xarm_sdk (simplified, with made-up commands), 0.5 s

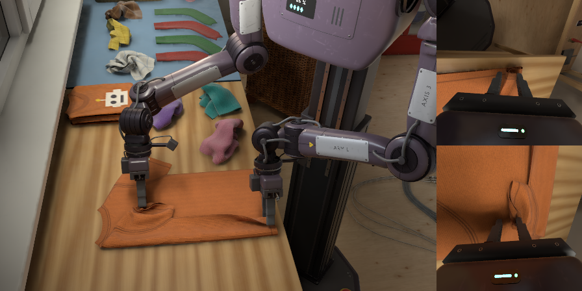R 361 -298 786, 30 29 -91, 65 63 42, 31. L 210 -6 786, 30 30 -91, 65 63 42, 32. Base. Camera 959 359 1717, -62 -44 -65, -59 80 3
right.set_servo_cartesian([360.7, -298.4, 786.4, 155.1, 0.2, 134.2])
right.set_gripper_position(237)
left.set_servo_cartesian([209.6, -5.8, 785.5, 154.9, -0.3, 134.1])
left.set_gripper_position(246)
base.move(0.0, 0.0, 0.0)

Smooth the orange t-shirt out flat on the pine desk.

right.set_servo_cartesian([340.2, -318.0, 793.8, 155.1, 0.2, 134.2])
right.set_gripper_position(250)
left.set_servo_cartesian([191.6, -23.9, 793.7, 154.9, -0.3, 134.1])
left.set_gripper_position(245)
